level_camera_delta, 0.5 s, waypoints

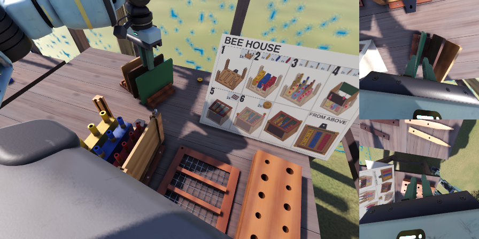R 473 177 27, 0 100 0, 3 0 -100, 14. L -109 308 488, 0 100 -2, -75 1 67, 18. Base. Head 29 52. Camera 478, 0 78 62, 100 0 0

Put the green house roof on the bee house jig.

R500500500 L496557496502501500500 B500500500
